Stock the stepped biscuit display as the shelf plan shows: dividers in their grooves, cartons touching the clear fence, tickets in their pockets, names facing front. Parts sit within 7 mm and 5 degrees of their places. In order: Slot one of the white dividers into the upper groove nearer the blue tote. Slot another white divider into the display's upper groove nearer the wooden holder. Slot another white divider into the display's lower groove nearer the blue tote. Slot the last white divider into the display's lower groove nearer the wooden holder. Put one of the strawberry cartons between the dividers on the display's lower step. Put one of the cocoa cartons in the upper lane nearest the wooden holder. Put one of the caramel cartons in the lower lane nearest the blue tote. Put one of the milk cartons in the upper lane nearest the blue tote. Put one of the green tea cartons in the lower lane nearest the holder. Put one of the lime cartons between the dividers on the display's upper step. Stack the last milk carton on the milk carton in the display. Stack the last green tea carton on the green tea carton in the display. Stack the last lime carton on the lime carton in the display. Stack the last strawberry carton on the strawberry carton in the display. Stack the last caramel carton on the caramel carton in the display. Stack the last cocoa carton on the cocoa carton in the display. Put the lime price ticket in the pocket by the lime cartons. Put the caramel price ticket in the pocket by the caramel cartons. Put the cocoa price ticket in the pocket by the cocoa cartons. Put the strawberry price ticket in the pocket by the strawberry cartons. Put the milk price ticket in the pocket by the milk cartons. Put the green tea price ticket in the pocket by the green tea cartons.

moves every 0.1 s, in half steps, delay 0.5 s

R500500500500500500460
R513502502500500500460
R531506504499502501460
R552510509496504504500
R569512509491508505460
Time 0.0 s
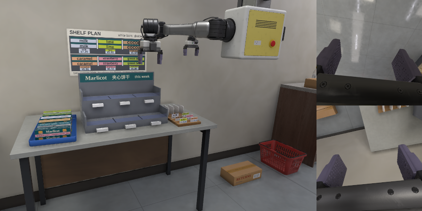C515 R566515697500600500408500461094e647475700 L490523533500600500592500539094e498473615

R572514509490508507460
R565512508490508507460
R551510507493506504468
R535506505
R520504503
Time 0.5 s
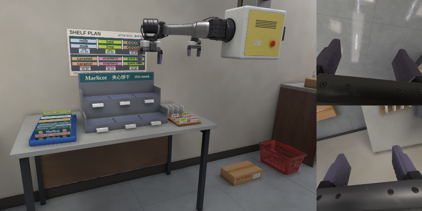C515 R573516698498600498407497463072e653477703 L490523533500600500592500539094e498473615

hold
hold
R500500500
B500502501
B500508505
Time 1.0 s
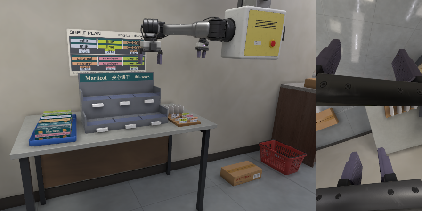C515 R587519699493600493406491468027e671481707 L490523533500600500592500539094e498473615

B499516510
B499525515
R497500497 B500533519
B500541524
B500548528
B501554532
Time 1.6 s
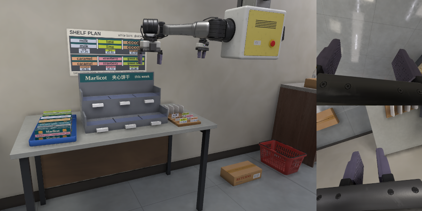C515 R587519699494600493406492468026e670481707 L490523532500600500592500540094e496473614

B503559535
B505563537
B507567539
B509570541
B511571542
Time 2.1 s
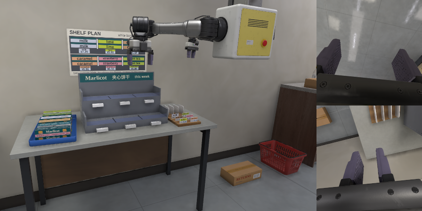C515 R561519687494600492408492461026e644481702 L477523513500600500589500546094e478473595

B513571542
B516570541
B518568540
B518564539
B519560537
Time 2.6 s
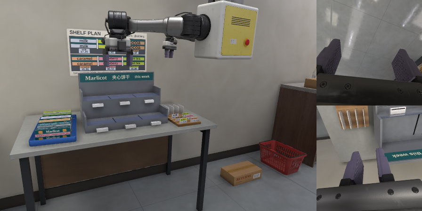C515 R515519663496600491415492448026e595481689 L456523480500600500581500558094e445473560

B520555535
B519549531
B517543527
B516536523
B514529519
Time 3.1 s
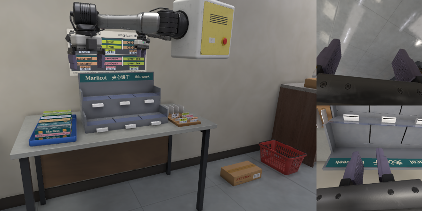C515 R466519635497600491424492436026e541481673 L435523444500600500572500570094e413473523

B510521514
B507514509
B503506505
hold
hold
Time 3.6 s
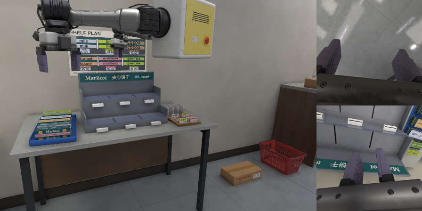C515 R432519613498600490431492428026e503481659 L422522420500600500563500577094e392473496

hold
hold
hold
hold
R522510512
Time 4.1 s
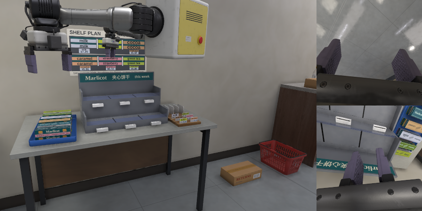C515 R423519607498600490433492426026e492481655 L419523414500600500561500579094e386473489

R546522525
R568534540
R579540546500502500500
R586542551501506499500
R588544549501508499500
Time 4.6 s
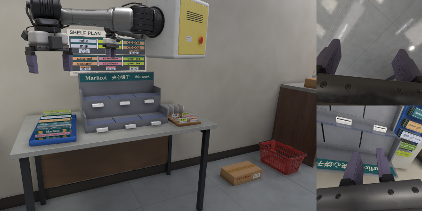C515 R423519607498600490433492426026e492481655 L420523414500600500561500579094e386473489

R588542549501508499500
R588542549501510499500
R588542549503510500500
R588544549504510499500
R588544549503510497500
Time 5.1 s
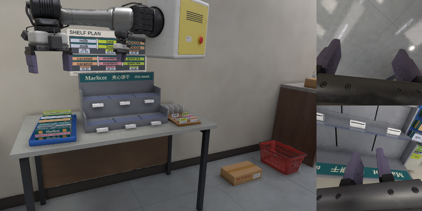C515 R441528617498600491432492427026e510486666 L420523414500600500561500579094e386473489

R586542551501512499500
R586542551501512499500
R588544549503510497500
R588544549503510497500
R586544551503510500500
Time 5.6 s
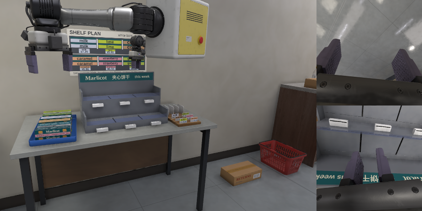C515 R464539630497600493426494433026e536491674 L420523414500600500561500579094e386473489

R586544551503510500500
R588546549503512497500
R586548548503512497500
R583550548501510499500
R579558546501510499500
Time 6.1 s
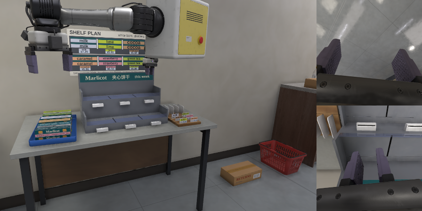C515 R488550643498600496419496441026e563492675 L420523414500600500561500579094e386473489

R571566543504512499500
R553582533504512499500
R533594524501510499500e490520501
R514604515501508499500e467532509
R503604509
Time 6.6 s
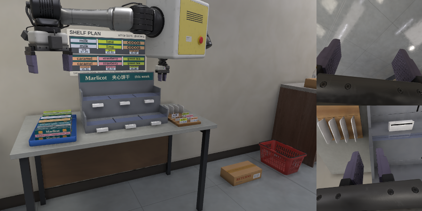C515 R511563655499600498414498449026e586488669 L420523414500600500561500579094e386473489

R497598500
R496588498
R494566500
R499542501
R500520500
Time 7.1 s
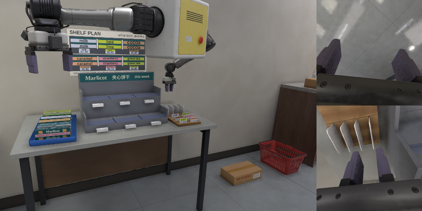C515 R523586663500600500409500457026e589491668 L420523414500600500561500579094e386473489

hold
hold
hold
R497518503500502500500
R494536505
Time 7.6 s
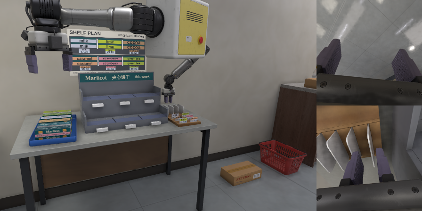C515 R522606663500600500409500458026e580502668 L420523414500600500561500579094e386473489

R493548504
R497548503
R500546500
R501540499
R500524500
hold
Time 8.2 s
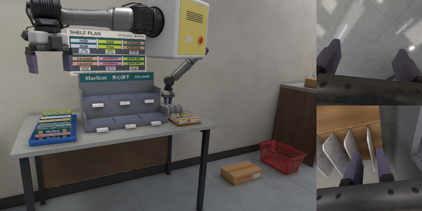C515 R522611664500600500409500459026e577505668 L420523414500600500561500579094e386473489

hold
R500500500
R500500500500500500474
hold
hold
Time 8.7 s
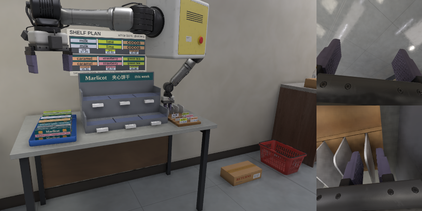C515 R521621664500600500409500459026e573512667 L420523414500600500561500579094e386473489

hold
hold
hold
hold
hold
R500498500
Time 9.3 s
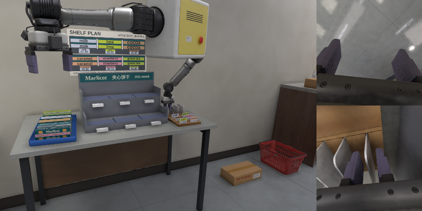C515 R521621664500600500409500459021e573512667 L420523414500600500561500579094e386473489

R500480500
R500460497
R509436486
R518422469
R520420445
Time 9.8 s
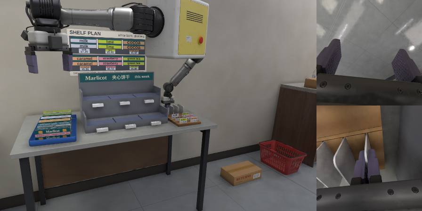C515 R521621664500600500409500459002e573512667 L420523414500600500561500579094e386473489

R512426425
R494432412
R477436412
R457436419e476502509
R441436429e454510513
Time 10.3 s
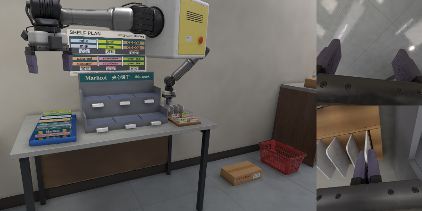C515 R524607660500600500409500459002e580504668 L420523414500600500561500579094e386473489

R425438444
R415444454
R411446458
R408450458
R407452456
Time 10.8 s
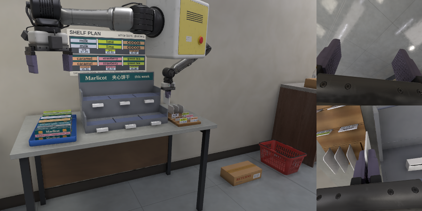C515 R518589638500600500409500459002e583500668 L420523414500600500561500579094e386473489

R405456457
R401462464e393508494
R396468474e393502488
R391476487
R390484497
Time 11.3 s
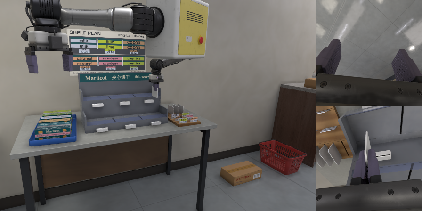C515 R495574626501600500409501459002e563506671 L420523414500600500561500579094e386473489

R388486504
R388484509
R389482514
R391482515
R391484515
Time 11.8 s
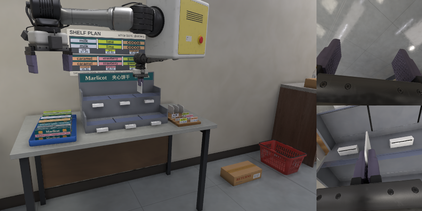C515 R468566620501600500409501459002e535508669 L420523414500600500561500579094e386473489

R389486516501498501500
R395498517
R408514516
R439540511
R469560505
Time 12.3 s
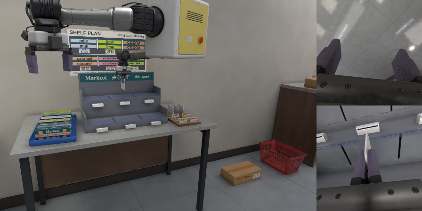C515 R438561623501600500409501459002e512506662 L420523414500600500561500579094e386473489

R491562503
R500546503
R500524503
hold
R500502500
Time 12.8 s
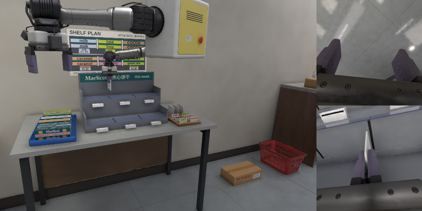C515 R416565626501600500409501458002e493505650 L419523414500600500561500579094e386473489

hold
hold
hold
R504512496
R507522490
R506524492
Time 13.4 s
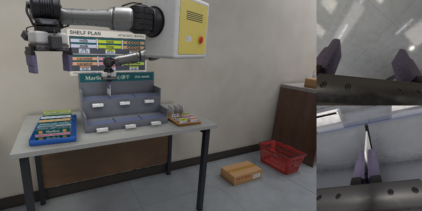C515 R415573627500600500409500458002e492510646 L420523414500600500561500579094e386473489

R502518496
R500516500
R500516500
R500518500
R500516500
hold
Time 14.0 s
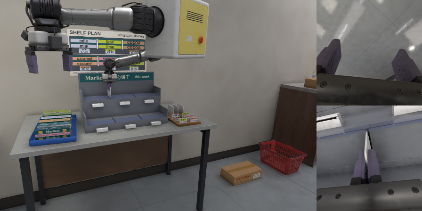C515 R416577625500600500409500458002e493511646 L420523414500600500561500579094e386473489

hold
hold
hold
R500502500500500500510
R500502500500500500506
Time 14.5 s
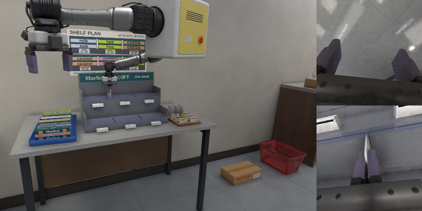C515 R416581625500600500409500458002e492513644 L420523414500600500561500579094e386473489

hold
hold
hold
hold
hold
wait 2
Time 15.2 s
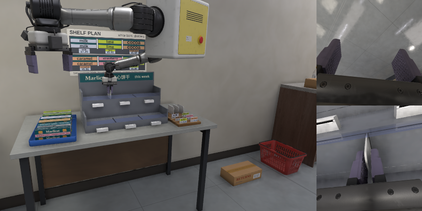C515 R416582625500600500409500458012e492514644 L420523414500600500561500579094e386473489

R500500500500500500520
hold
hold
hold
hold
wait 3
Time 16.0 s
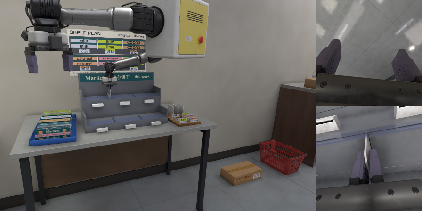C515 R416582625500600500409500458006e492514644 L420523414500600500561500579094e386473489

R500484500
R500458500
R507440502
R520434506
R546450511
R574474518
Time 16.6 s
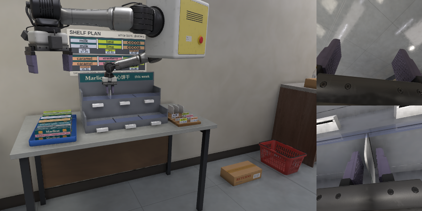C515 R416582625500600500409501458026e492514644 L420523414500600500561500579094e386473489

R597498521
R607514523
R608522525
R608524525
R607524523
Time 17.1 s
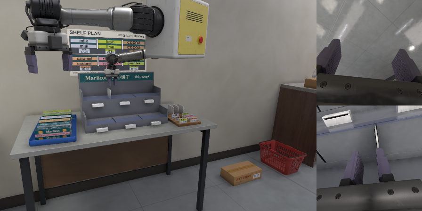C515 R423568627500600501409500458026e497507652 L420523414500600500561500579094e386473489

R605524524
R604526523
R604526523
R607524523
R607522523
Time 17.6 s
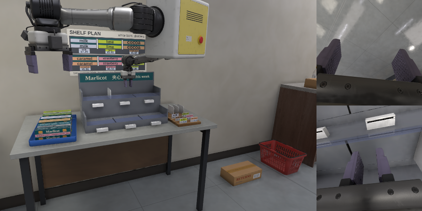C515 R450571633500600500409500458026e520508665 L420523414500600500561500579094e386473489

R605520524
R605518524
R607516526
R607516529
R602518536
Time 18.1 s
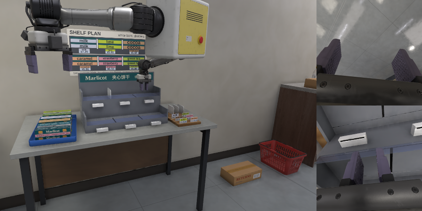C515 R479578638500600500409500458026e546507671 L420523414500600500561500579094e386473489

R596522544
R589528554
R577538565
R563550573
R547564571
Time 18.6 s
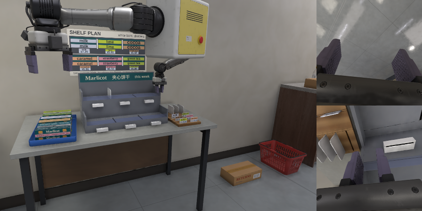C515 R507582645500600500409500458026e573501670 L420523414500600500561500579094e386473489

R532574560
R520580542
R511570523
R504554510
R500532503
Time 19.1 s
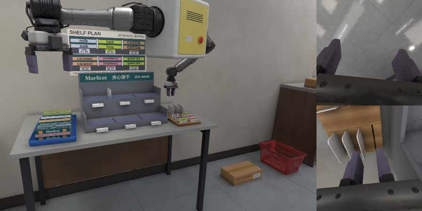C515 R527592661500600500409500458026e589494667 L420523414500600500561500579094e386473489

hold
R500502500
hold
hold
R499522499
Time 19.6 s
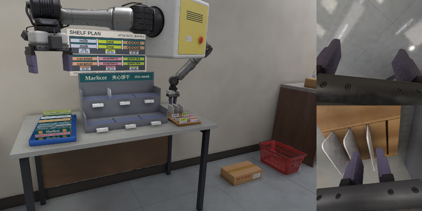C515 R532610669501600500409501458026e585501667 L420523414500600500561500579094e386473489

R499542499499502501500e474522502
R499552499e475528499
R499544501e477528496
R501528499
hold
hold
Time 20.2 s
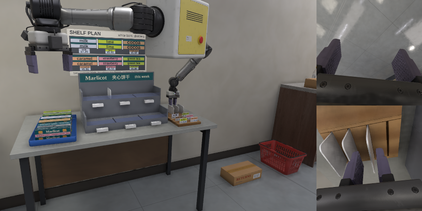C515 R531612669500600500409500458026e583503666 L420523414500600500561500579094e386473489

hold
hold
R500500500500500500474
hold
hold
